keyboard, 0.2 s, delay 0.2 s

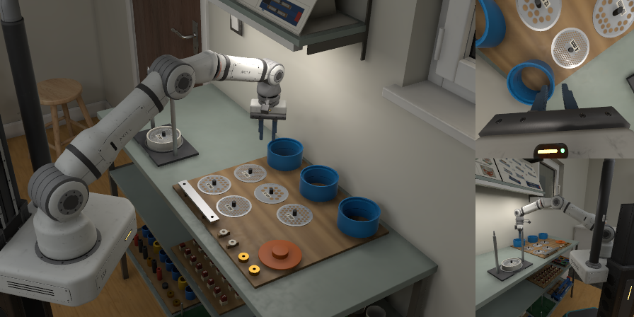R 99 988 1655, 0 100 1, -100 0 8, 28. Base. Camera 1099, 0 54 84, 100 0 0

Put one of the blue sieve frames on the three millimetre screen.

> d3 f8 w1
